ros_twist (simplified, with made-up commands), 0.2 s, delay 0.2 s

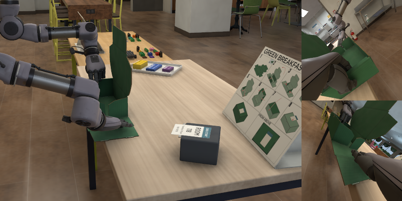R 318 -265 781, 13 16 -98, 61 77 20, 23, tips 55 104 74, 30 139 101, 5 144 112, -20 142 101, -44 123 85. L 328 132 851, 3 -4 -100, -3 100 -5, 6, tips 15 -36 123, 21 -57 124, 5 -57 123, -12 -43 54, -28 -41 51. Base. Camera 157 -1343 1345, 26 90 -35, 96 -28 1

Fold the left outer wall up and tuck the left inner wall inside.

right_twist: {linear: {x: 0.029, y: 0.017, z: 0.065}, angular: {x: -0.02, y: 0.64, z: 0.32}}
right_gripper: {position: 0.019}
right_thumb: {thumb_x: 0.000, thumb_y: 0.000, thumb_z: 0.000}
right_index: {index_x: 0.000, index_y: 0.000, index_z: 0.000}
right_middle: {middle_x: 0.000, middle_y: 0.006, middle_z: -0.010}
right_ring: {ring_x: 0.000, ring_y: 0.000, ring_z: 0.000}
right_little: {little_x: 0.000, little_y: 0.000, little_z: 0.000}
left_twist: {linear: {x: 0.000, y: 0.000, z: 0.000}, angular: {x: 0.00, y: 0.00, z: 0.00}}
left_gripper: {position: 0.000}
left_thumb: {thumb_x: 0.000, thumb_y: 0.000, thumb_z: 0.000}
left_index: {index_x: 0.000, index_y: 0.000, index_z: 0.000}
left_middle: {middle_x: 0.000, middle_y: 0.000, middle_z: 0.000}
left_ring: {ring_x: 0.000, ring_y: 0.000, ring_z: 0.000}
left_little: {little_x: 0.000, little_y: 0.000, little_z: 0.000}
cmd_vel: {linear: {x: 0.000, y: 0.000}, angular: {z: 0.00}}
